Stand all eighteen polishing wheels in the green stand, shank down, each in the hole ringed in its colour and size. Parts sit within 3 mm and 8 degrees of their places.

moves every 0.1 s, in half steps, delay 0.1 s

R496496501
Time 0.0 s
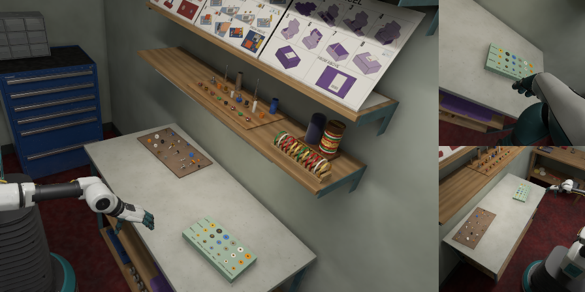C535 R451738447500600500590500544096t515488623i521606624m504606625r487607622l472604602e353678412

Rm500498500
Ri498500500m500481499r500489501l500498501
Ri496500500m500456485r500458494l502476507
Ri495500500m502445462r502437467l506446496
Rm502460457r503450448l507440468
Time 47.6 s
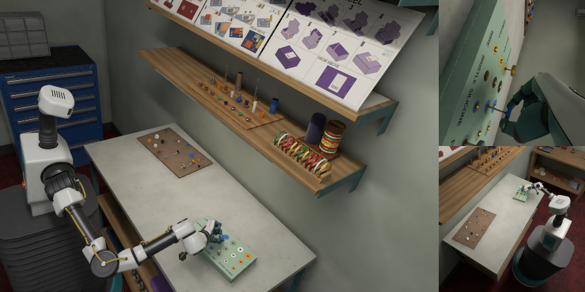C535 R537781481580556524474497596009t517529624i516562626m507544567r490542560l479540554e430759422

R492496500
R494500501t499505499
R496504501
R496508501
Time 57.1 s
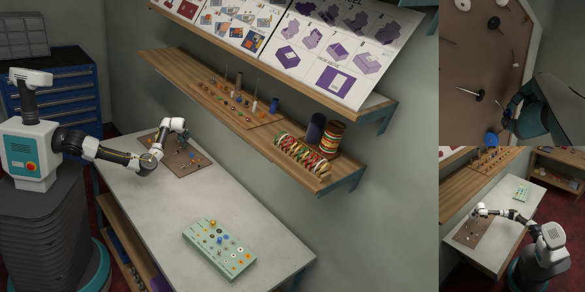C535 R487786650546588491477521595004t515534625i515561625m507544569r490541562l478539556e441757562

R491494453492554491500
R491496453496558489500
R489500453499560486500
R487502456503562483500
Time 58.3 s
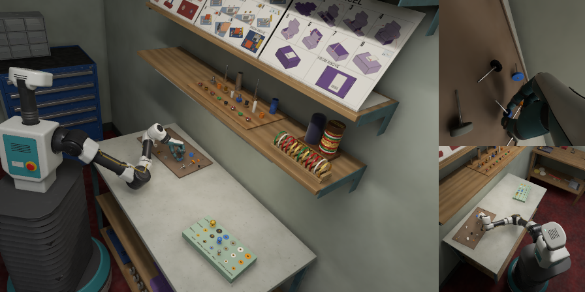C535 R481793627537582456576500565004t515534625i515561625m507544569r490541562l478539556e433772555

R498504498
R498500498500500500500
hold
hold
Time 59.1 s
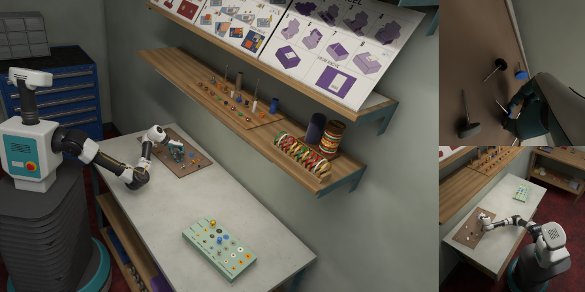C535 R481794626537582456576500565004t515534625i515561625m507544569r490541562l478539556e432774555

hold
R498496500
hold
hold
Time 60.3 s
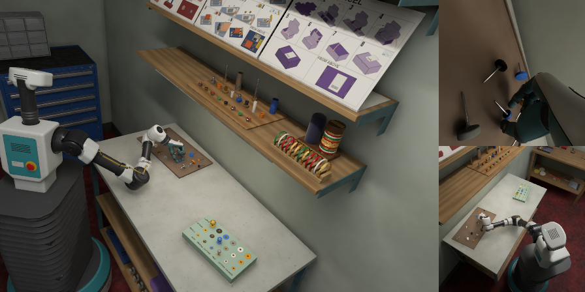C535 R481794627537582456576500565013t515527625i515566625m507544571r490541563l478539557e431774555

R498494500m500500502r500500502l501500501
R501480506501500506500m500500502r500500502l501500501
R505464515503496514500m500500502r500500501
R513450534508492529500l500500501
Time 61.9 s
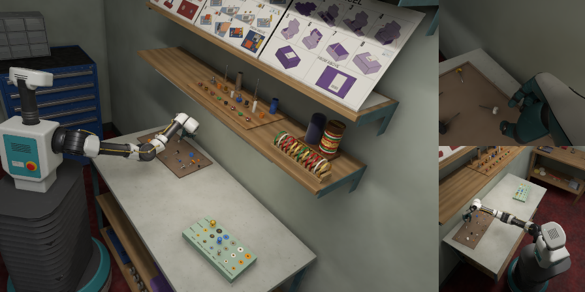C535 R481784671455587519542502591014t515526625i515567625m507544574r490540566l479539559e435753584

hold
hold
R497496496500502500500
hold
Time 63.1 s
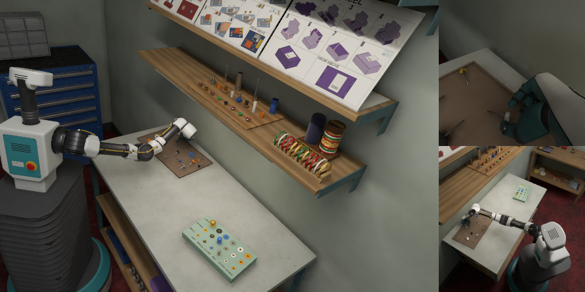C535 R476794676454586520541501591014t515526625i515567625m507544574r490540566l479539559e432757587

hold
hold
R495496497500498500500
hold
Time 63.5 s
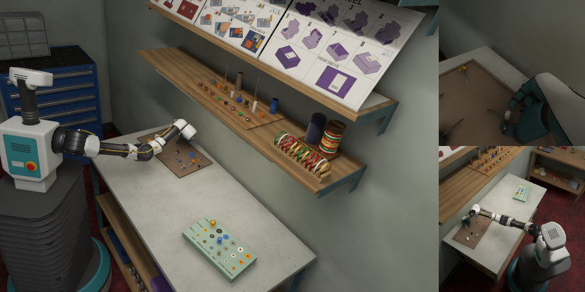C535 R476794676454587520541500591014t515526625i515567625m507544574r490540566l479539559e431757587

hold
Rt500506500i500495500
hold
Rt500507500i500495500
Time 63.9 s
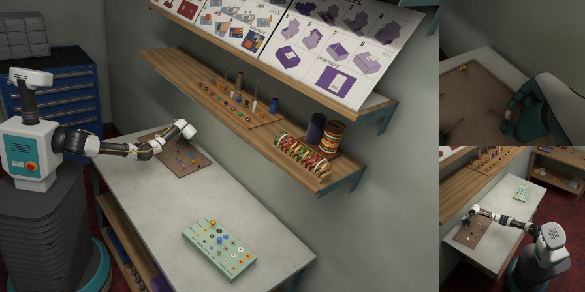C535 R476794676454586520540501592008t515530625i515563626m507544574r490540566l479539559e431757588

Rt500506500i501494500
Rt500506499i501494500
R497496496t500503499i500498499
Rt500506498i500496498m500500499r500500499l500500499
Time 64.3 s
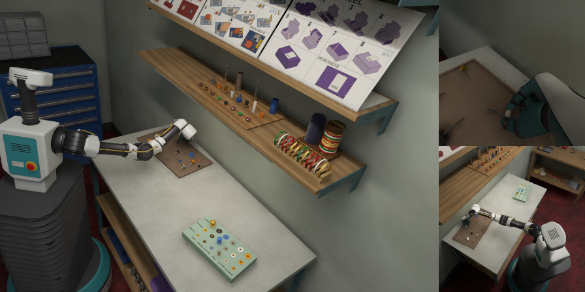C535 R476794676454586520540501592004t515533625i516560626m507544574r490540566l479539559e431757588

Rt500505498m500500497r500500497l500500498
R497492496502500498500l500500497
R495476497501498494500m500500497r500500497
R495458497500496488500
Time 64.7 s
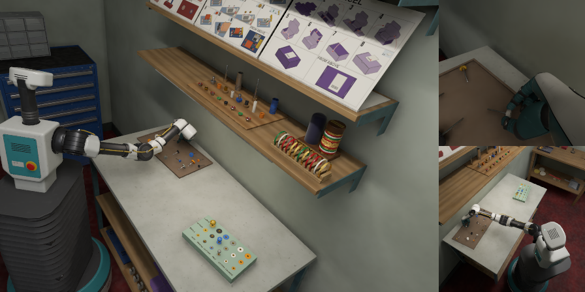C535 R476793676455587520540500592003t515534624i516560625m507544571r490540563l478539557e432757587

R493450495501488473500
R491452496502478457500
R491458496501474447500
R491464496501472445500
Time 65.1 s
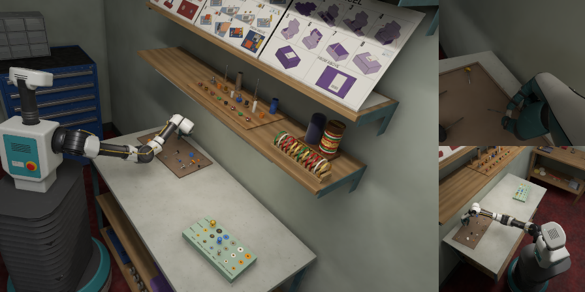C535 R476785676476596516527491596003t515534624i516560625m507544570r490540562l478539556e433759583

R491470494501472445500
R489474494501472445500
R489476496501474445500
R491478496501474445500
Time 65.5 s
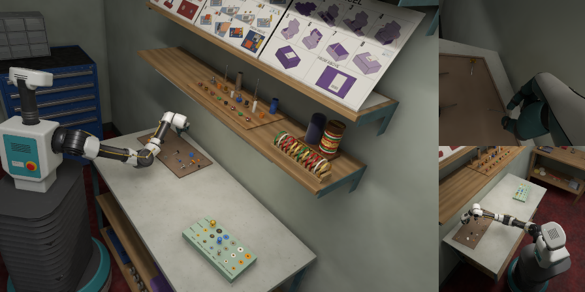C535 R476781675510598516504484599003t515534624i516560625m507544570r490540562l478539556e433763578

R493480493501472445500
R493482493501472445500
R493484493501472447500
R491486494501472447500
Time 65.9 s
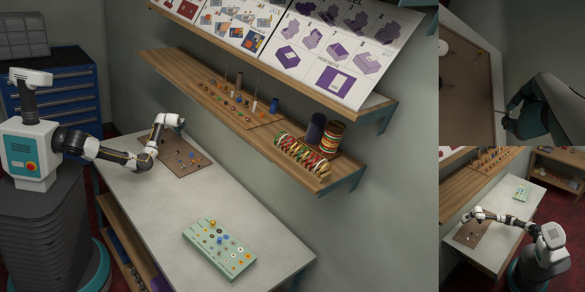C535 R476778675539590520483485597003t515534624i516560625m507544570r490540562l478539556e433765574

R493488493501474445500
R493490493501474447500
R495492495502478457500
R497494495502484469500
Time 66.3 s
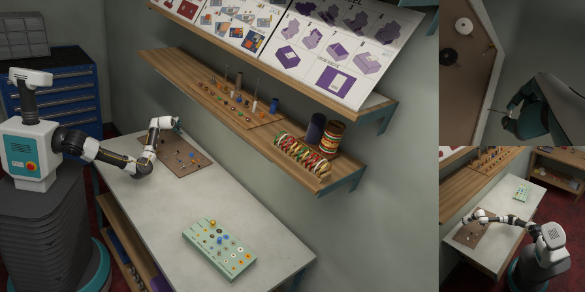C535 R476775674565569531460496592003t515534624i516560625m507544570r490540562l478539556e434768566

R497496496501492484500
hold
hold
R498496498500500500500
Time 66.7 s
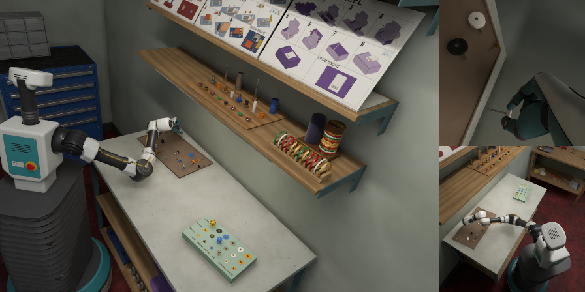C535 R476775674569564534457499590003t515534624i516560625m507544570r490540562l478539556e434768564

hold
B499499497
B497497486
B495493471
B492490456
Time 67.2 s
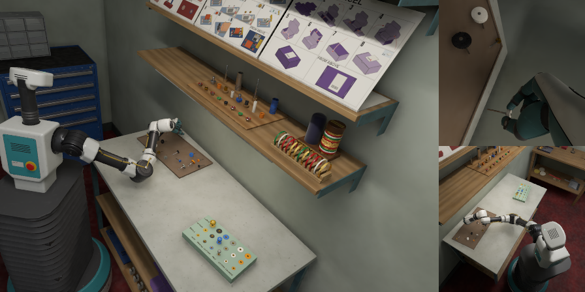C535 R480775669570564532459499591003t515534624i516560625m507544570r490540562l478539556e435768562

B489487444
B487485435
B486484429
B486484426
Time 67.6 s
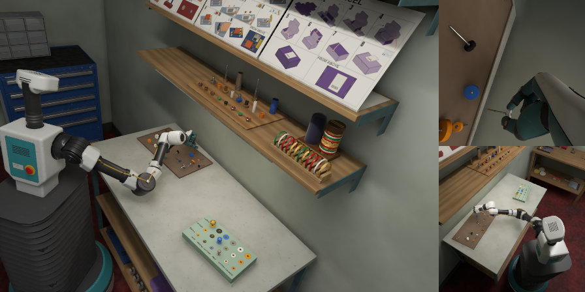C535 R509775628575564518478499598003t515534624i516560625m507544570r490540562l478539556e443768530

B486484429
B487485435
B489487443
B492490456
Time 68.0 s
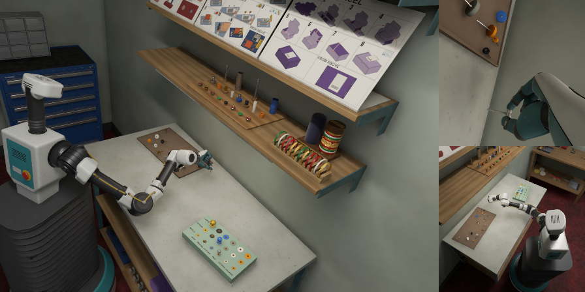C535 R527775583577564503497499600003t515534624i516560625m507544570r490540562l478539556e444768500

B495493470
B498497486
B499498490
B499495482
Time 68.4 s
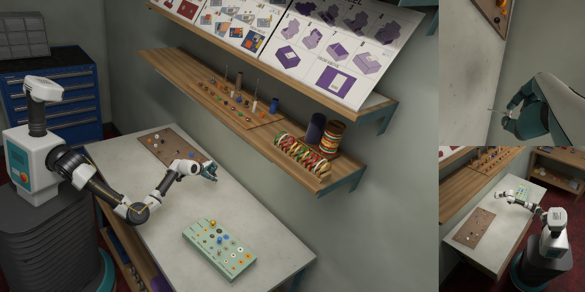C535 R531775569577564498504499600003t515534624i516560625m507544570r490540562l478539556e443768491

B500490467
B499485452
B499482441
B498480433
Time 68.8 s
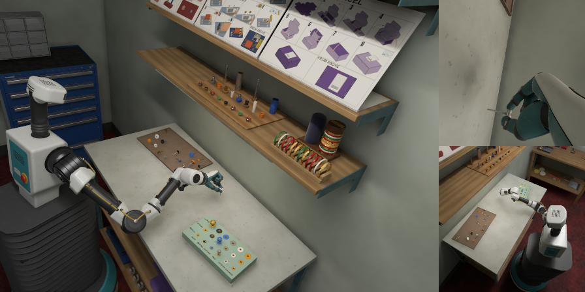C535 R539775544576564489515499599003t515534624i516560625m507544570r490540562l478539556e443768479

B498479429
B498478427
B498479430
B498481437
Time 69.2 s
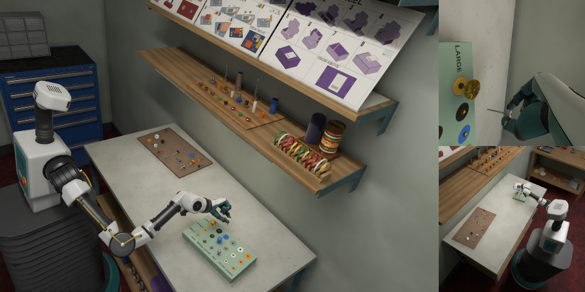C535 R545775494572564474535499594003t515534624i516560625m507544570r490540562l478539556e438768451

B499484447
B499488459
B499493475
hold
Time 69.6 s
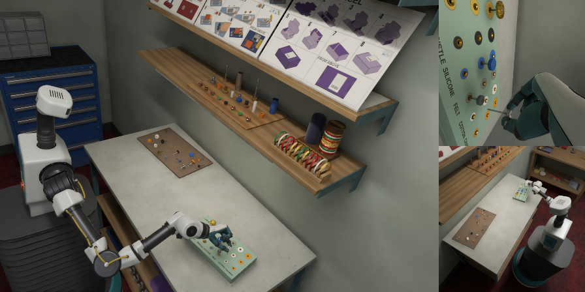C535 R543775459568564464548499588003t515534624i516560625m507544570r490540562l478539556e429768429

hold
hold
hold
hold
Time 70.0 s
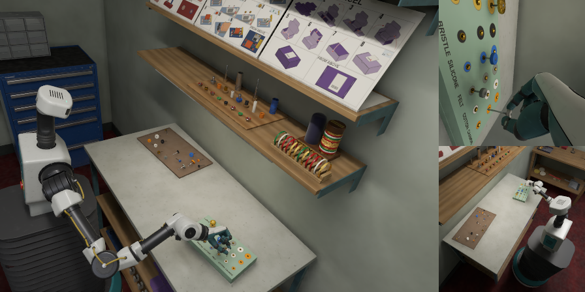C535 R543775459568564463549499587003t515534624i516560625m507544570r490540562l478539556e429768429

hold
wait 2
R496498501
R496502499502500500500
R495506497
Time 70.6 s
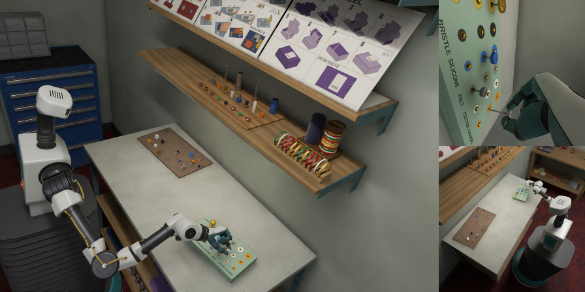C535 R543775459568564463549499587003t515534624i516560625m507544570r490540562l478539556e429768429

R495508495504500499500
R495510497
R495508497504500499500
R495508497
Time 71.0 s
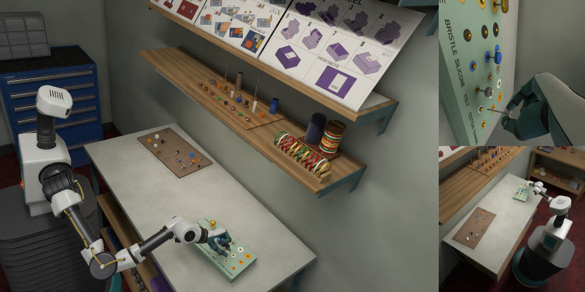C535 R542778458568564465549497587003t515534624i516560625m507544570r490540562l478539556e427768427

R497506496
R498504498
R498504500
R496504501
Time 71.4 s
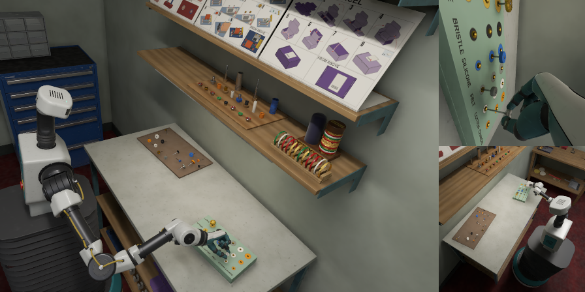C535 R542779457568565465549496587003t515534624i516560625m507544570r490540562l478539556e427768426

R496504501
R496504501
R498504500
R498506500
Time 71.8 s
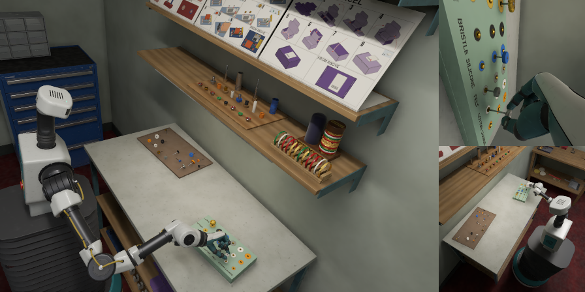C535 R542781457568565465549496587003t515534624i516560625m507544570r490540562l478539556e426769427

R498508500
R496508501
R496508501
R496508501
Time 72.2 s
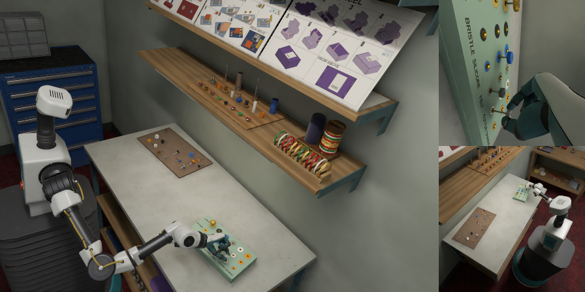C535 R542783457568565465549496587003t515534624i516560625m507544570r490540562l478539556e426769427

R498510500
R498506502
hold
hold
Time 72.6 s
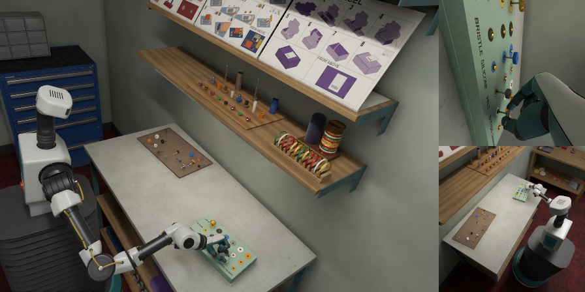C535 R542786457568565465549496587003t515534624i516560625m507544570r490540562l478539556e425771428

hold
hold
hold
R496494499
hold
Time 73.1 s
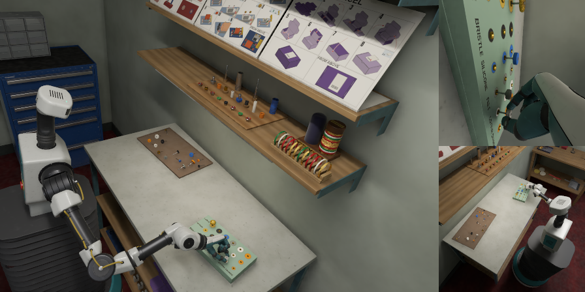C535 R542786457568565465549496587003t515534624i516560625m507544570r490540562l478539556e425771428

hold
hold
Rt501502500i501497500
R496494501t500501500i500499500
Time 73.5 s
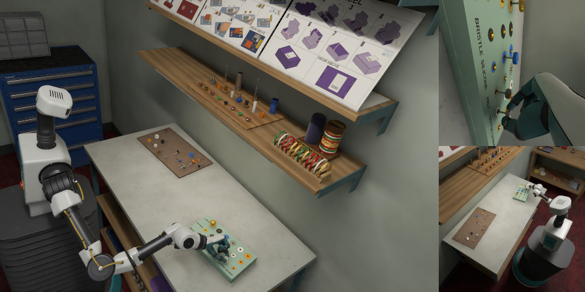C535 R542785457568565465549496587003t515534624i516560626m507544570r490540562l478539556e425770427

R496492501t500499500i500501500
R496488501t499497500i499504500
R497472505t500493500i500507500m500500501
R495456515501496504500t500491500i500509500m500500502r500500502l500500502
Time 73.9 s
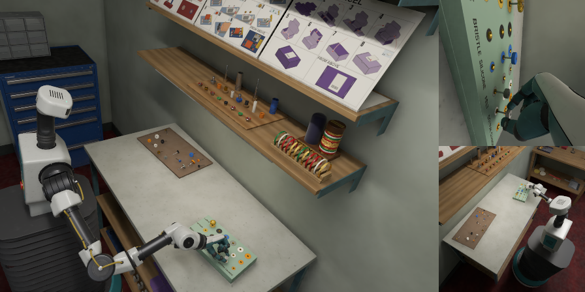C535 R542784457568565465549496587007t515531625i515563626m507544570r490540562l478539556e425770427

R491454549502488512500t500494500i500506500
R486464584504480522500m499500502r500500502
R484476613504474530500m499500502r500500502l501500501
R482484624505470534500l501500501
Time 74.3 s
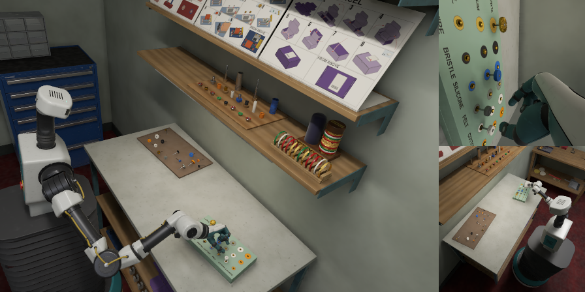C535 R540777471563573474539499592018t515524625i515570626m506544573r490540565l478539558e433771438

R481488628505468536500m500500502
R481492630505468536500m500500501r500500501l500500501
R481496630505468536500
R479500631505468536500
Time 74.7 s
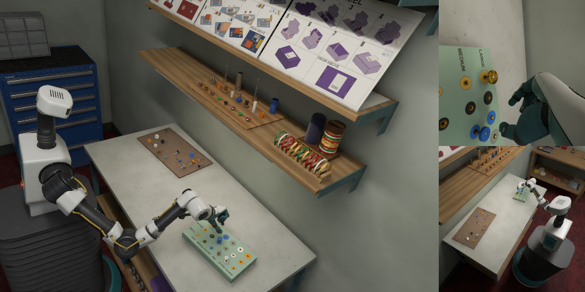C535 R536777497547587489518503598018t515524625i515570626m506544574r490540566l479539559e444771463

R481502628505470534500
R483506626505470534500
R484508615504472532500
R485510599503476526500
